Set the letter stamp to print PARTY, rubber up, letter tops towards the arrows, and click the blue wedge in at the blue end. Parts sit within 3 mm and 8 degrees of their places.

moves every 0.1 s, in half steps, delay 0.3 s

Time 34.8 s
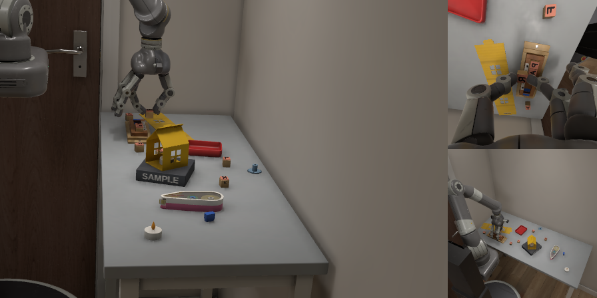C519 R450633718501600500404501472017t500478675i530594676m500518678r470595676e385491724

R496512502501500502500
R500506500
R502502499
hold
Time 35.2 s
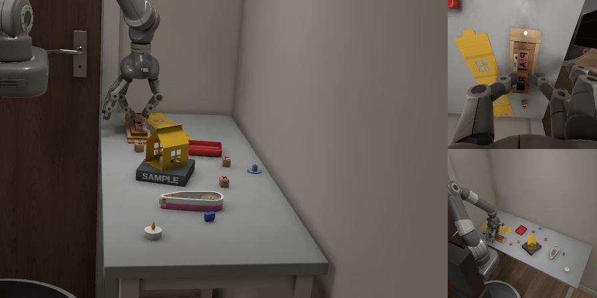C519 R444638722500600500403500477017t500478675i530594676m500518678r470594676e381493727

R500500500
hold
hold
hold
R500504500
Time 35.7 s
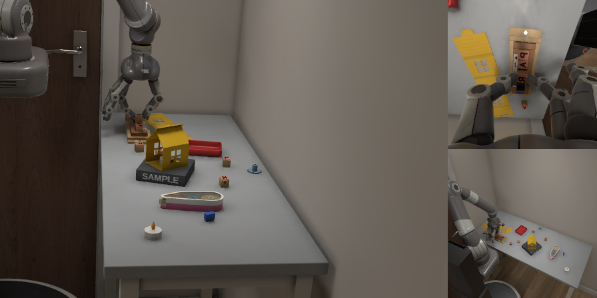C519 R444639722500600500403500477017t500478675i530594676m500518678r470594676e382493728

R499508498
R501510497
R501510497
R499510498
R499510498
R499510498
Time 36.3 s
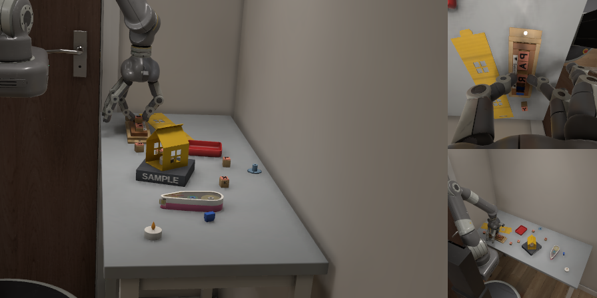C519 R444640722500600500403500477017t500478675i530594676m500518678r470594676e383494728

R502508499
R502508499
R499506498
hold
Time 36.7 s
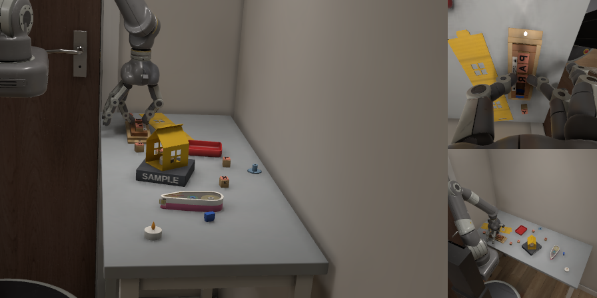C519 R444643721500600500403500477017t500478675i530594676m500518678r470594676e384495729

hold
R500502500
hold
Rt500506498m500491497
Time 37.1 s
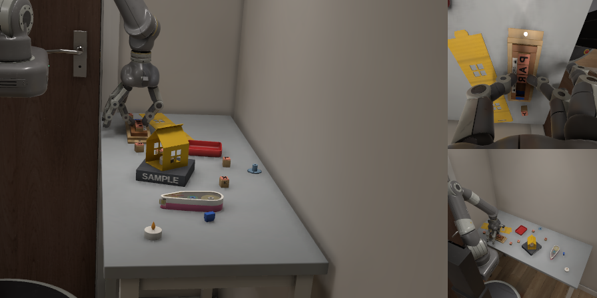C519 R444644721500600500403500477017t500478675i530594676m500518678r470594676e385496730

Rt500502499m500497499
Rt500499500m500501500
Rt500498500m500502500
Rt500497500m500504500
Rt500496500m500505500
Ri500502499m500506501r500502499
Rt500499500
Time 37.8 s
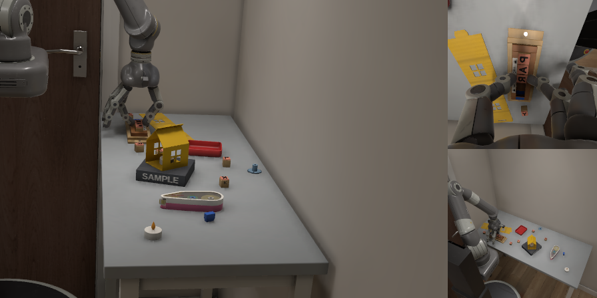C519 R444644721500600500403500477020t500476675i530594676m500519677r470594676e385496730

R500496500500498500500t500497500i500507497m500508501r500507497
R501480497500496500500t500497500i500515492m500509501r500517491
R502466495499490498500i500517490r500520488
R506466489499466498500i500516490m500501500r500519487
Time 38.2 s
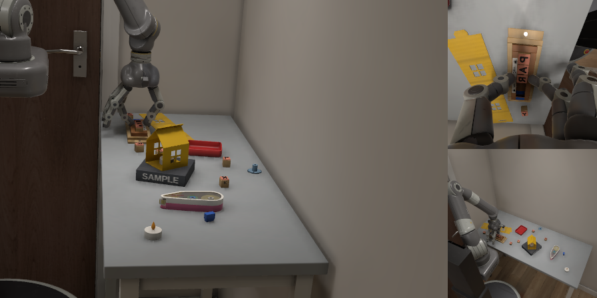C519 R444644721500600500403500477026t500473675i530595676m500522677r470596675e385496730

R509476481497440499500t500499500i500514490r500512491
R513488476495428498500i500511492m500498500r500508494
R511496475497424497500i500508494r500505496
R511500475497424497500
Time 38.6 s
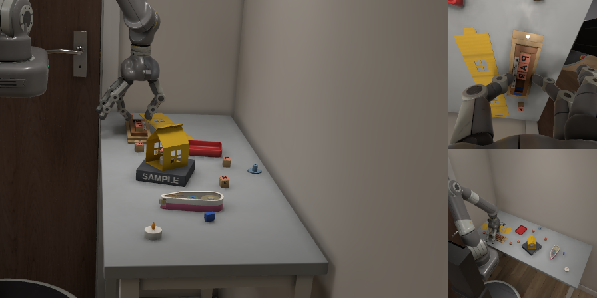C519 R445638720501600500406501465037t500470676i530612666m500530678r470615664e383492725

R513500475497424497500
R511500475498424496500i500501499r500501499
R510498474500426496500
R512498473500424496500
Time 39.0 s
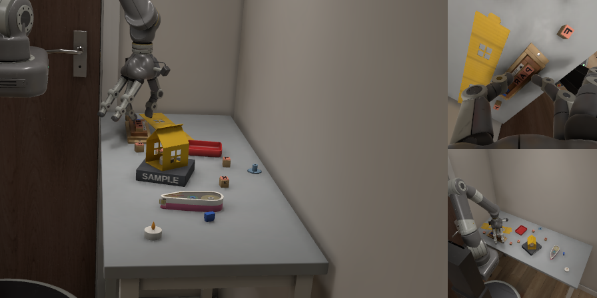C519 R448637714503600498441500419036t500470676i530624658m500529678r470623658e388487717

R510500474498424496500
R511500475501424497500
R512498473501424497500
R513498470503426497500
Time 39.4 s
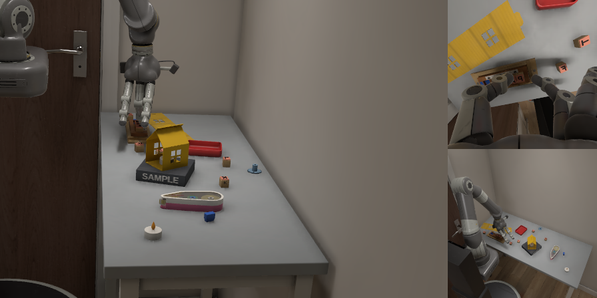C519 R450636709507600500497500400036t500470676i530623658m500529678r470624657e394483706

R510500474503426497500
R511500475503426497500
R513498475504426498500
R514498474504426498500
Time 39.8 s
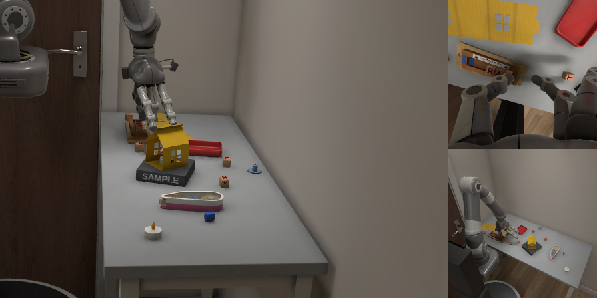C519 R453636703508600505554500416036t500470676i530623658m500529678r470624657e400481693

R512500473504426498500
R512500473504424500500
R513500475504424500500
R514500474504424500500
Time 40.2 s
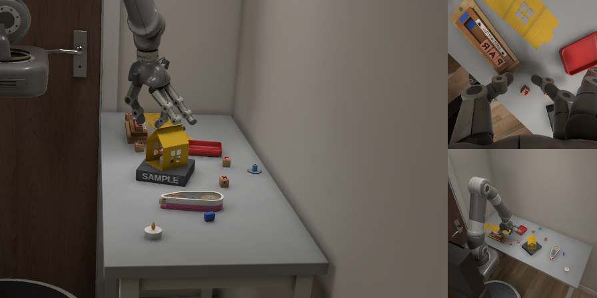C519 R455636697505599512591500459036t500470676i530623658m500529678r470624657e405481681

R514500474505424502500
R513500475503424503500
R513500475503424503500
R513498476503424503500
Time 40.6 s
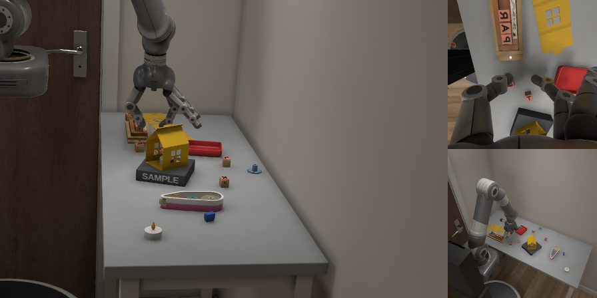C519 R458636692498599516598500517036t500470676i530623658m500529678r470624657e411482671

R513500476502424504500
R513500476502424504500
R513500476502424504500
R513500476502426504500
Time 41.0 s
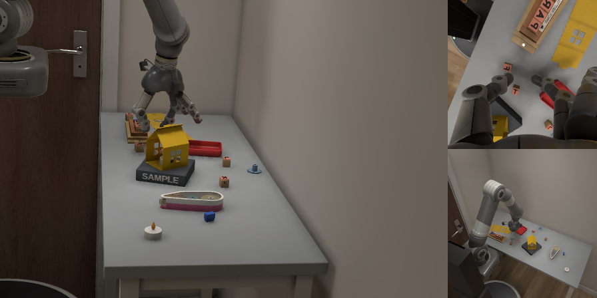C519 R461636686487598514571500570036t500470676i530623658m500529678r470624657e417486665

R513500476500426504500e519514503
R512500479499426503500
R511502480497428503500
R509506481497438503500
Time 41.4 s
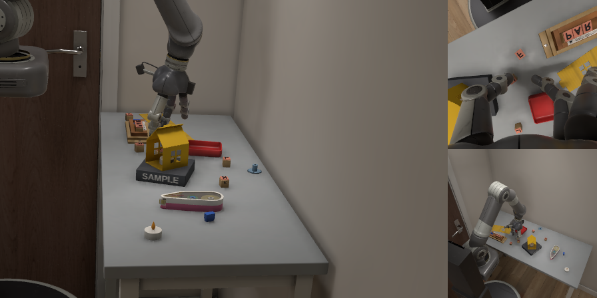C519 R463636680478597505520500598036t500470676i530623658m500529678r470624657e422489662

R509512485499450503500
R505518491498470501500
R501522497498488501500
R500516500500496500500
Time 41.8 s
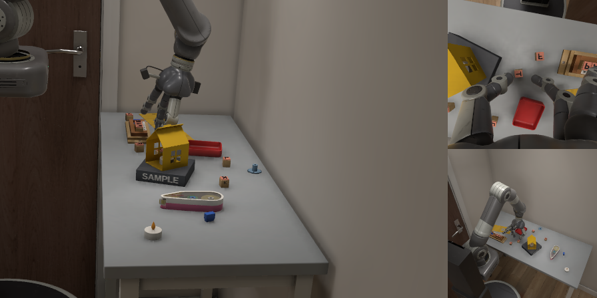C519 R466636675476597492467500594036t500470676i530623658m500529678r470624657e424491662

R500508500
R499502498
hold
hold
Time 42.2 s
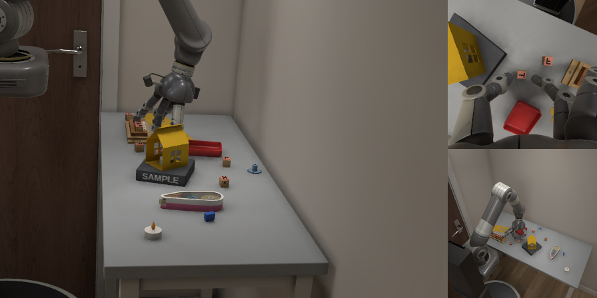C519 R467640674477597488453500588036t500470676i530623658m500529678r470624657e427494663

R500500500
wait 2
R500510500t500501500m500498500
R499518498t500504499i500499500m500494498r500497503
R499524498t500500501i500501498m500499500r500501500
R498524501t500503499i500501499m500496499r500499501
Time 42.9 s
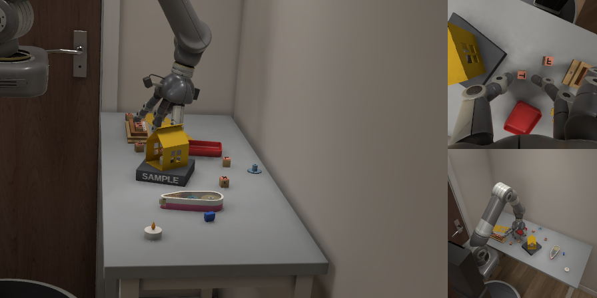C519 R467641674477597488453500588036t500470676i530623658m500529678r470624657e428494663

R498520501t500502500i500505496m500499501r500501499
R500512500i500505496m500498500
R500506500t500504499i500501499m500494498r500499500
Rt500504501i500502498m500496501r500503497
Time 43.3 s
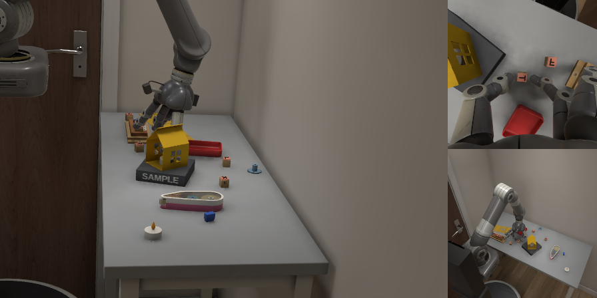C519 R466646674477597488453500588031t500471676i530619662m500525677r470624657e431497663

R500502500m500497501
Rt500503501m500498502
Rt500505500m500495500
Rt500502500
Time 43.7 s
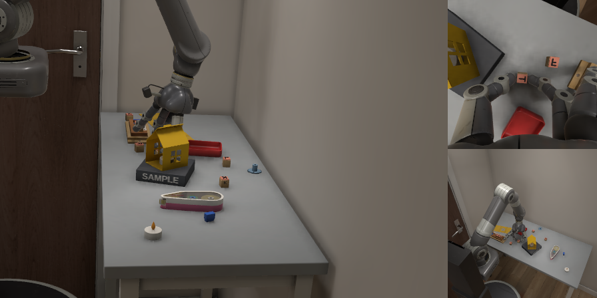C519 R466647674477597488453500588023t500475675i530621660m500521677r470619662e432498663

R500496500t500503499i500502498m500495498
R500478500t500506498i500499501m500491496r500501499
R498460505500504500500t500509496i500494505m500486494r500496503
R489448525500524500500i500492507m500487495r500493506
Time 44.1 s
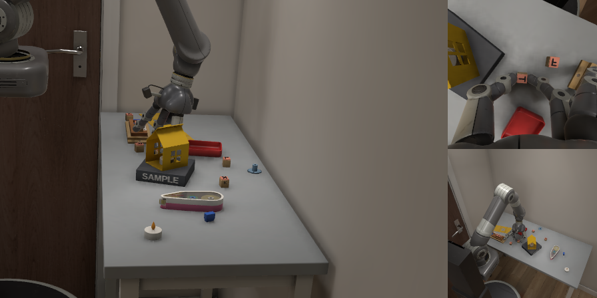C519 R466648674477597488453500588019t500477676i530622659m500519679r470620661e432498663

R479448547500548500500t500509497i500491507m500487495r500493505
R473466563500564500500i500492506r500495503
R470484569501572502500r500496502
R470492570501574502500i500497502r500493504
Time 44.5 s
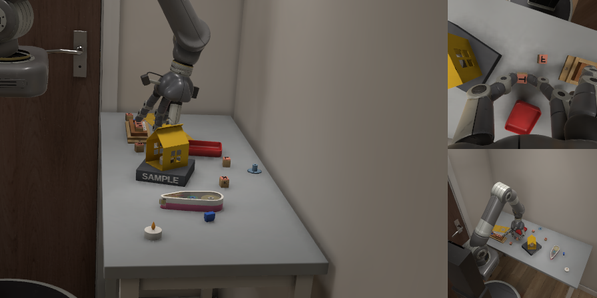C519 R465638678476597491465500594017t500478675i530616665m500518678r470613666e427493663

R470494570501576502500r500492505
R469494571501576502500r500492505
R469494571502574499500
R469496571502574499500i500499501
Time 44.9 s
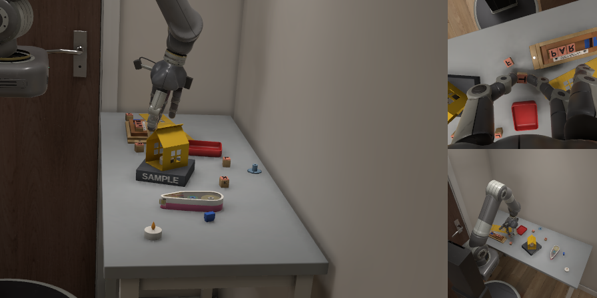C519 R458635693475597504519501598017t500478676i530609670m500518678r470607670e421489667

R467498572502574499500
R469498571502572499500
R469500567502570499500
R474508558502560499500
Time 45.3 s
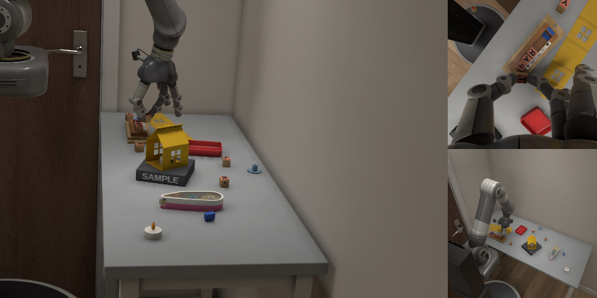C519 R452634710482597517570501572017t500478676i530608670m500518678r470600674e416485672

R479516545502546499500
R488520527503526501500
R496520511502510499500
R499514503
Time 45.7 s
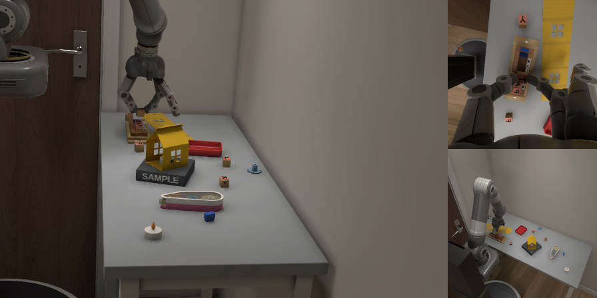C519 R445635724492597524595500530017t500478676i530606672m500518678r470600675e410482679

R498508501
hold
hold
R502500499
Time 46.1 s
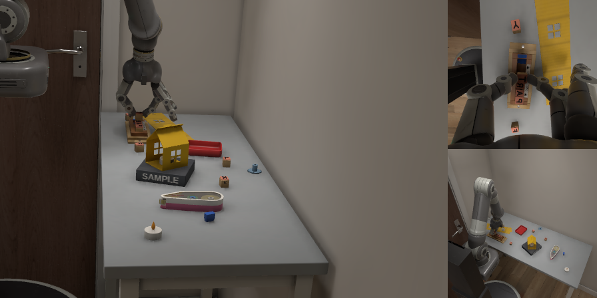C519 R444638726495597525598500522017t500478676i530606672m500518678r470600675e411484681

hold
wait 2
R499504498
R497510499
R497512499
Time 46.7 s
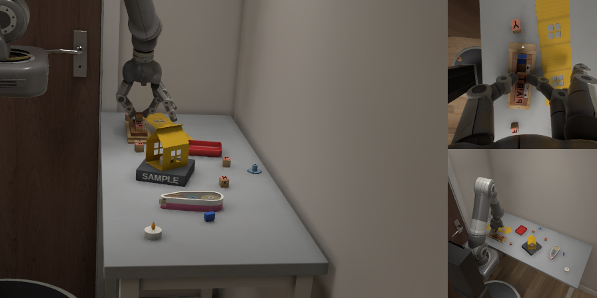C519 R444639726495597525598500522017t500478676i530606672m500518678r470600675e412484681

R498510496
R499510498
R500510500
R500508500
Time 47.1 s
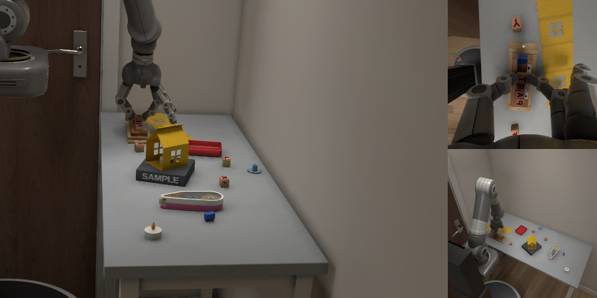C519 R444641726495597525598500522017t500478676i530606672m500518678r470600675e414485681

R501508497
R500506496
R499504498
R500504500
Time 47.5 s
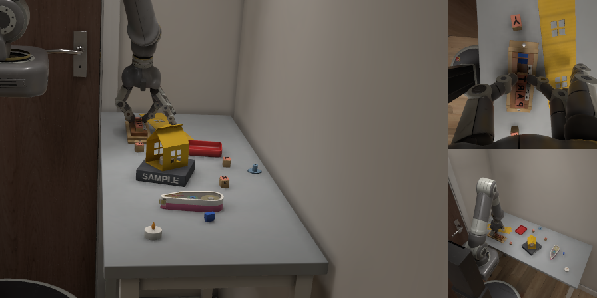C519 R444643726495597525598500522017t500478676i530606672m500518678r470600675e416486681

hold
R500500500
hold
hold
hold
